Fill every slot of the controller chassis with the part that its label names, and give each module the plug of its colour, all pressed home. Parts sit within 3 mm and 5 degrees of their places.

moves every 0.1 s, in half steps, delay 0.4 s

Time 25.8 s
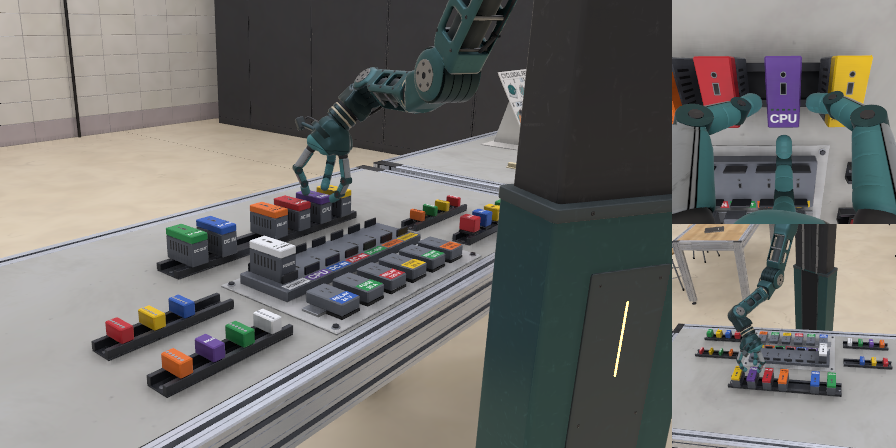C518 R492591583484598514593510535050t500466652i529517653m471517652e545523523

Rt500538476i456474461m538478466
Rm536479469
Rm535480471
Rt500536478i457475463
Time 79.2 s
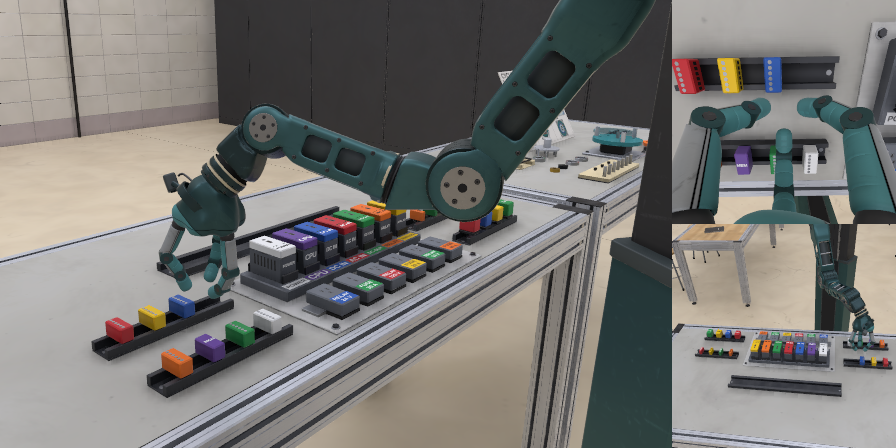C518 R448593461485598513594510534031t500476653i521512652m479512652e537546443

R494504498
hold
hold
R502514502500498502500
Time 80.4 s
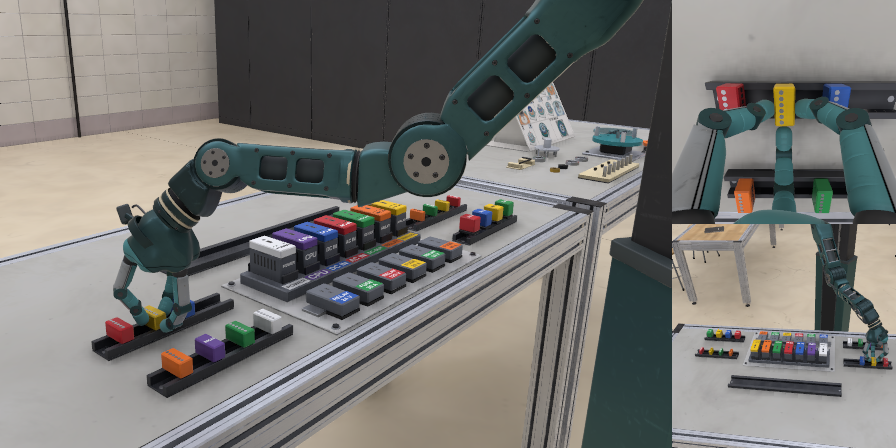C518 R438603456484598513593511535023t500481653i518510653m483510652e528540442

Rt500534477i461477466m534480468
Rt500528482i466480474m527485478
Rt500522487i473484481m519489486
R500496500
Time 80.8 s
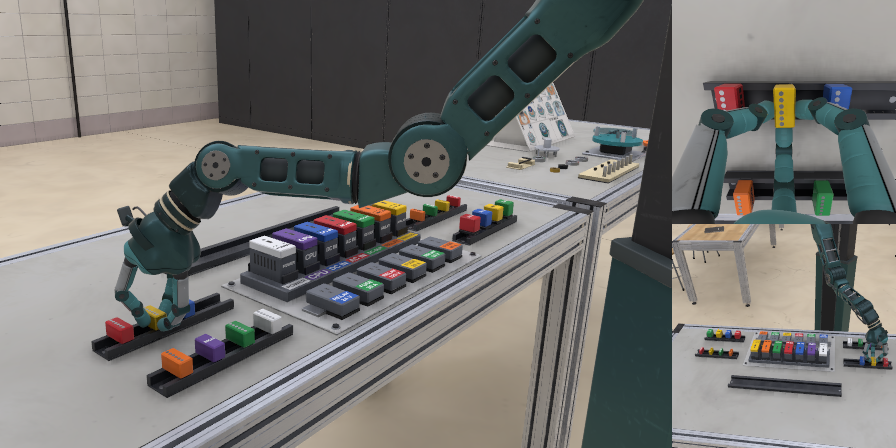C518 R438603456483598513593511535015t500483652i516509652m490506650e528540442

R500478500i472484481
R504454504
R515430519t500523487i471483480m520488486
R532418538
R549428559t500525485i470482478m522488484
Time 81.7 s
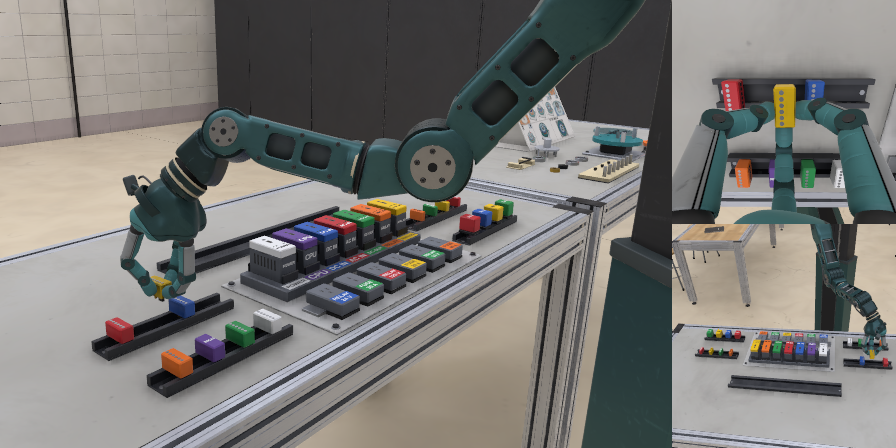C518 R441590459483598514593511535014t500484652i516509652m490506649e531542444

R572494588i463478469m528484476
R574498588t500529482i465479472m526485479
R574498590t500524486i471482479m520489486
R574498590t500523487i472482480m519489487
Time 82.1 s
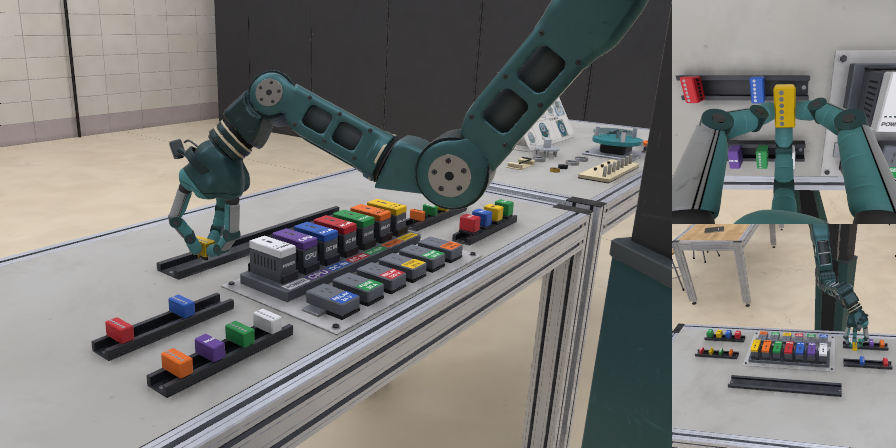C518 R457582478483598513593511535014t500484652i516509651m490506649e541547452

R574498588i472482480
R574498588502500500500i472482480
R572496588i472482480
R572498588i473482480m519490487
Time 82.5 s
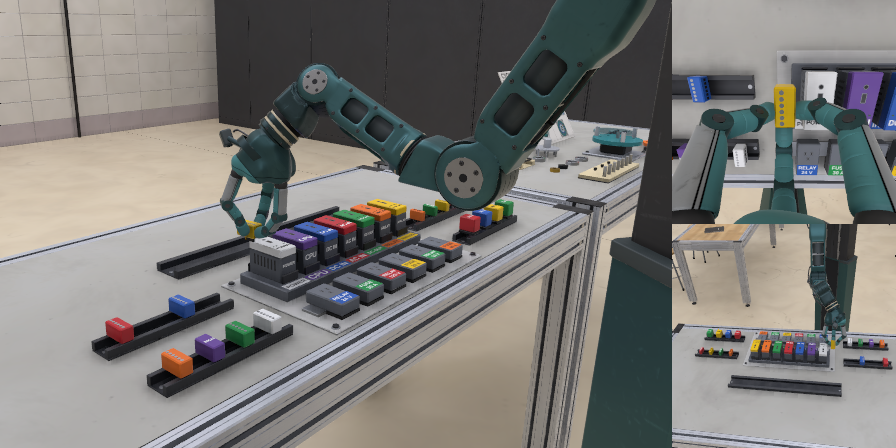C518 R470581494483598513593511535014t500484652i516509652m490506649e547548457

R572498588i473482480
R574498590i473482481m518490488
R574498588i473482480
R574496588i472482480m508496496
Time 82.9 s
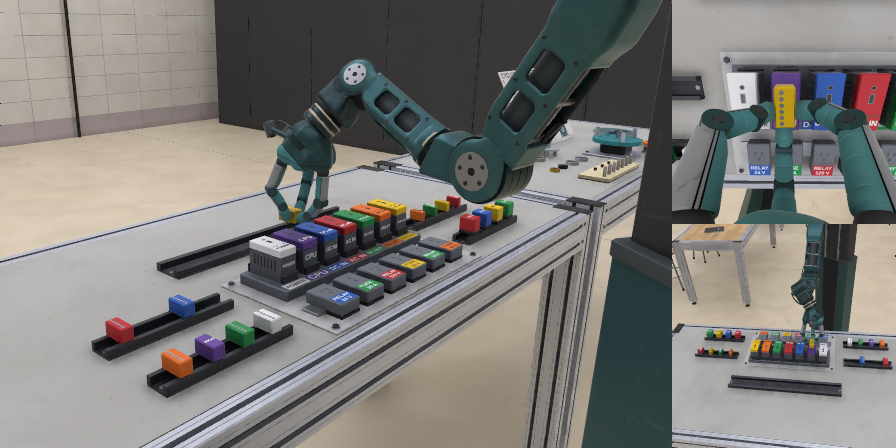C518 R487580515483597514593512535014t500484652i516509652m490506650e554548466

R572496588t501523487i473481480m502499500
R572494588t501523487i473481480m499501502
R574494588t501524486i472479478m501500500
R572502586t501525485i471478477m504499498
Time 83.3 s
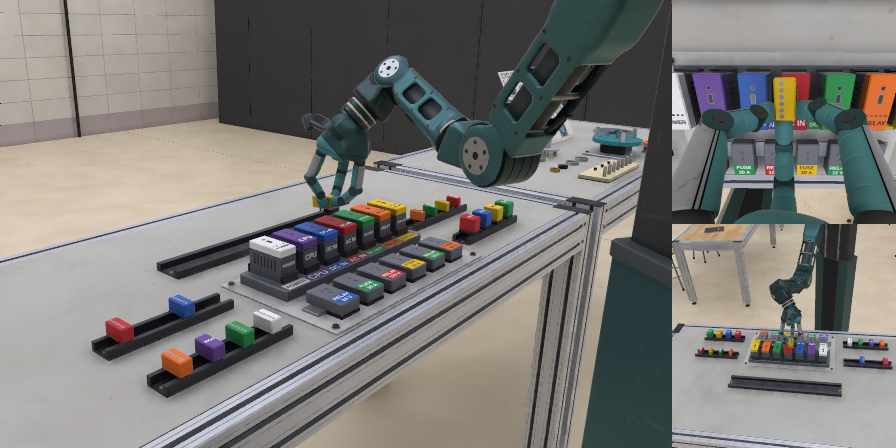C518 R502580533483597514593512535007t500484652i516509652m499501644e559544477

R566506579t501525485i472478477m503499498
R549512559t501526484i471477476m503499498
R530514538t501526484i471477476m502499499
R513512515t501526484i472477476m501500500
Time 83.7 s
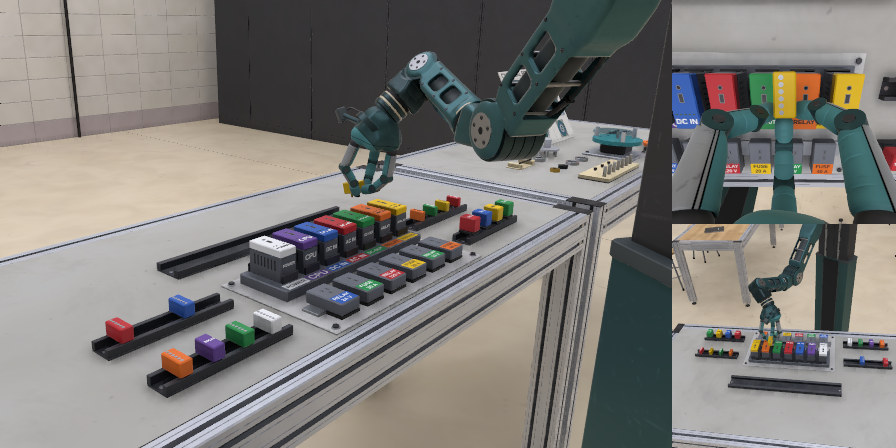C518 R518579551483598514593512535007t500484652i516509652m499501645e565535490

R504504504t502525484i472476475m500501500
Rt502525484i472476475m500501501
Rt502525484i472476475m499501501
R500502500502500502500t502527483i470475473m501500501
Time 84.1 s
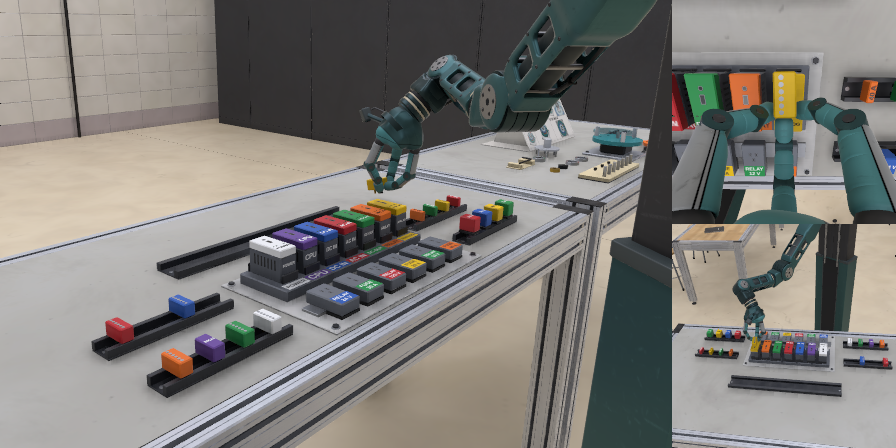C518 R527582563483598514593512535007t500484652i516509652m499501645e568529496

R504506496509502510500t502527483i470475473m501500500
R508512492517504519500t502527483i470474473m500501500
R509516488519504523500t502526483i471474473m499502501
R508512490519504523500t502526484i471474474m497503502
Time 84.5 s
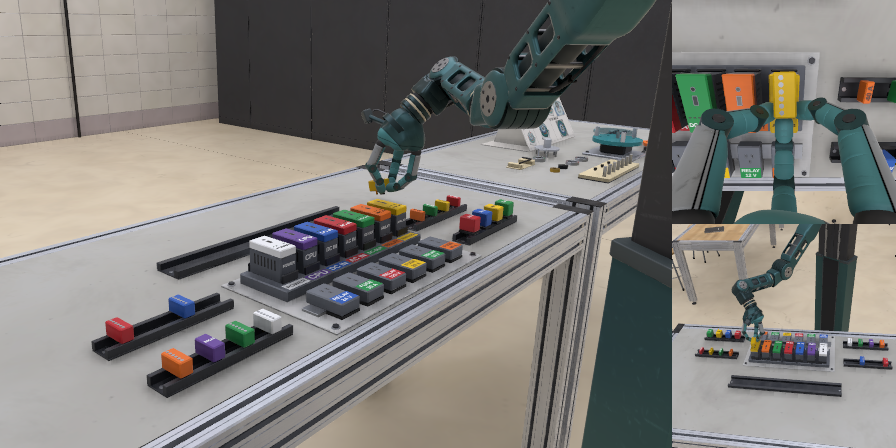C518 R527582563483597514593511535007t500484651i516509652m498501646e568529496

R506508492513502515500t502526483i471474473m497503502
Rt501524486i471478477m516491485
Rt501525485i471478476
Rt502526484i471475474m506496495
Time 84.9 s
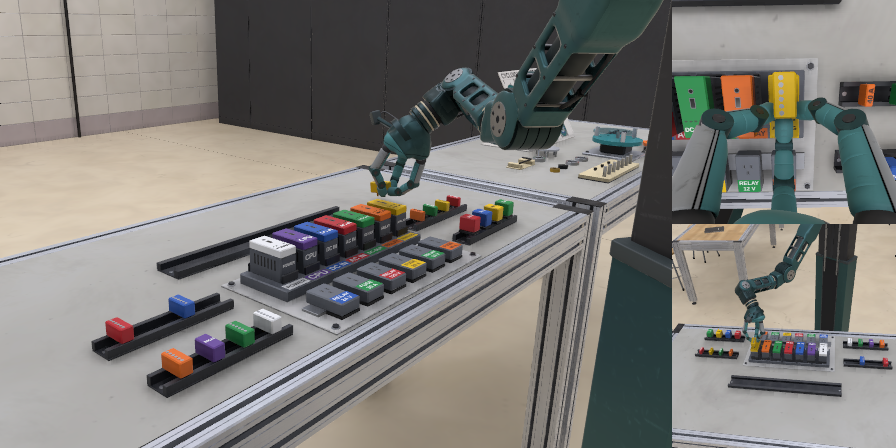C518 R528584562473593524592518535007t500484651i516509651m498501646e571537489

Rt502526483i470475473
R500506500500500504500t502526484i470475474
R498514500502500506500t502526484i470475474
R500518500t502526484i470475473
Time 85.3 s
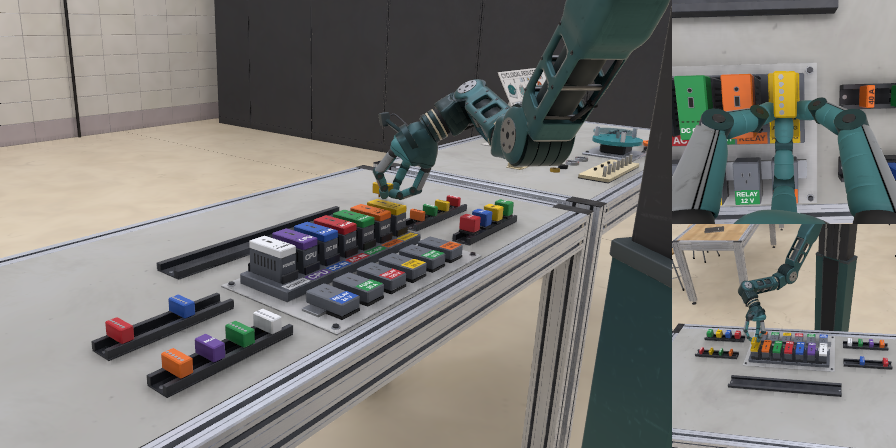C518 R528585561467590530591522535006t500484651i516509652m500500645e574541485

R500516500500498500500t502526484i470475473
R498514502496498496500t502526484i470475474
R496514504492500492500t502526484i470475474
Rt502526484i470475473
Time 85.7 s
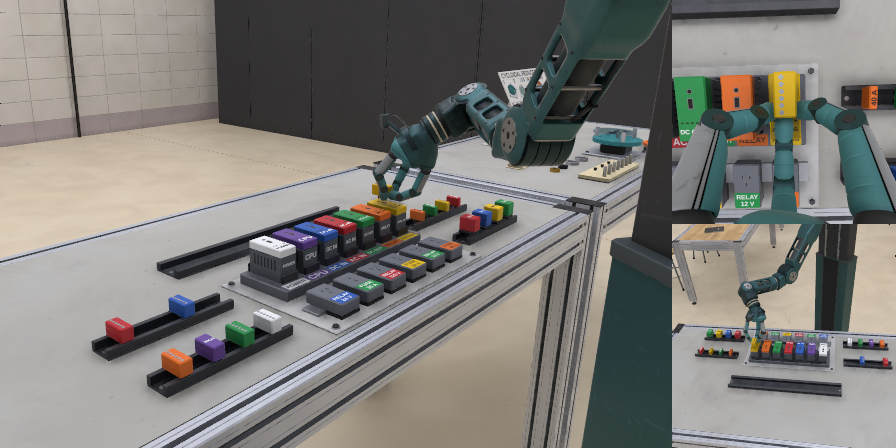C518 R528586561465589530591524535006t500485651i516509652m499500645e574541485

Rt502526484i470474473
Rt502527484i470474473
R498514504t502527483i470474473m507497495
Rt502521488i476479481m505497496
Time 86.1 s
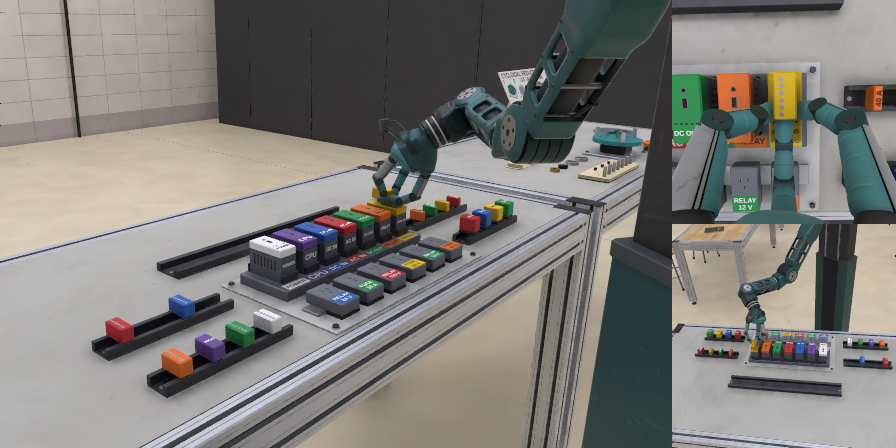C518 R528588561466590528591523535006t500485651i516509651m499500645e573540486

R498506502t501507497i491492495m502499499
R500498500t500499500i500500501m499500500
Rt500499500i501500500m499501500
Rt500499500i501500500m498501500
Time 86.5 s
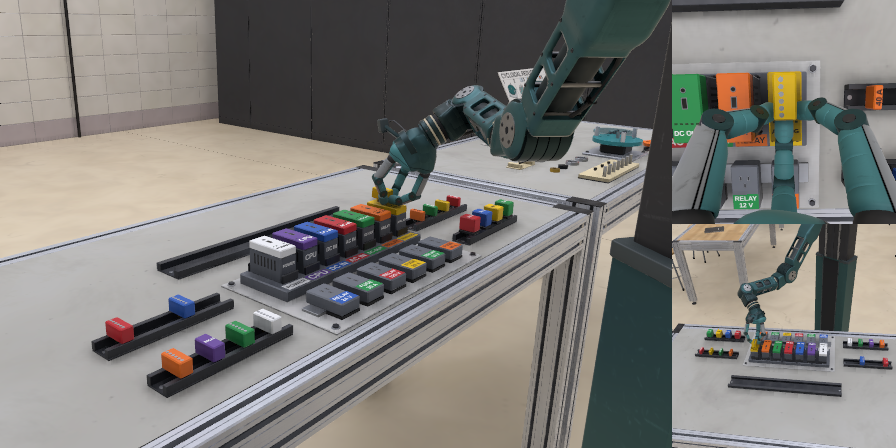C518 R528588561467590528591522535006t500485651i516509651m499500645e573539487

Rt500498499i501501499m497502500
Rt500495499i504502499m492505502
Rt500489500i509505500m483510505
R500498502t500491501m483510506
